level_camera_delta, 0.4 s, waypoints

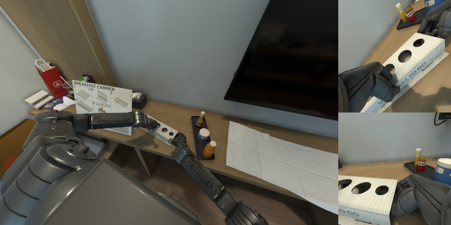R 34 646 370, -51 73 46, 66 -2 76, 16, tips 18 20 104, 16 60 105, 5 37 61, -8 34 54, -18 33 49. L -105 628 407, -8 99 -12, -55 -14 -82, 0, tips 12 -33 102, 15 -42 101, 5 -38 52, -9 -36 47, -18 -35 43. Base. Camera 657, 0 74 67, 100 0 0

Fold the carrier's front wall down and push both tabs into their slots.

R500516500497501500499t494500500i496500500m500500500r500500500l500500500 L501503502504501497500t504471483i505522485m500500500r500500500l501501500 B500500500
